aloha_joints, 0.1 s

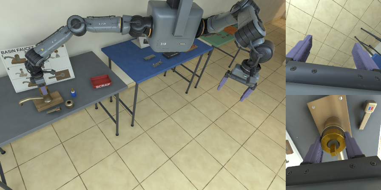R joints 48 95 -98 47 -51 34 122, 114 -855 123, 0 -1 -100, 93 38 0, 50. L joints 131 -2 -136 54 -75 62 -84, 601 81 494, 0 -9 -100, -68 -73 6, 94. Torso joints 646. Base. Camera 1046 -470 993, -67 22 -71, 20 97 11
[2.289, -0.038, -2.369, 0.947, -1.307, 1.090, -1.461, 1.00, 0.838, 1.664, -1.714, 0.823, -0.886, 0.597, 2.129, 0.53, 0.646, 0.000, 0.000, 0.000]

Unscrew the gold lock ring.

[2.289, -0.039, -2.369, 0.946, -1.307, 1.091, -1.462, 1.00, 0.750, 1.657, -1.643, 0.815, -0.881, 0.612, 1.700, 0.42, 0.646, 0.000, 0.000, 0.000]
